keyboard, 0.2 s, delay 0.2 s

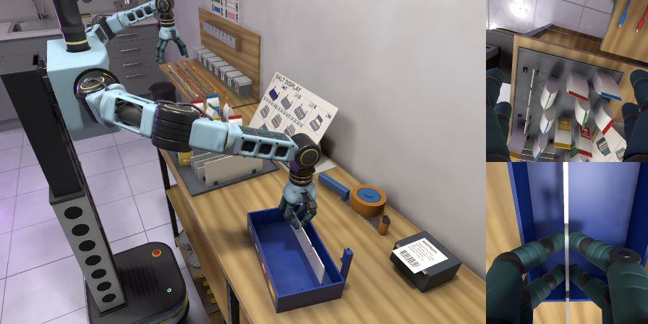R 142 650 647, 0 100 -5, -97 -1 -23, 0, tips 19 -6 130, 19 6 131, -19 6 130, -19 -6 130. L -326 456 1485, 0 100 0, 76 0 64, 112, tips 19 66 131, 19 -66 131, -19 -66 131, -19 66 131. Base. Camera 768, -1 57 82, 100 1 0

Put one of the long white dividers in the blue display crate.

R> d1 f6 s2 i1
